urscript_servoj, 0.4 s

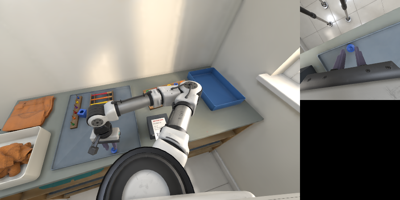R joints 37 83 -98 144 90 -87 -73, 429 168 890, -20 0 -98, 0 100 0, 28. Torso joints 678. Base. Camera 246 -6 1464, 62 -5 -78, -7 -100 0
servoj([0.6453, 1.4572, -1.7156, 2.5076, 1.5773, -1.5148, -1.2817])
rq_move(191)
set_torso([0.678])
set_base([0.000, 0.000, 0.0000])

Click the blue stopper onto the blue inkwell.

servoj([0.6452, 1.4423, -1.7982, 2.4873, 1.5040, -1.4774, -1.3019])
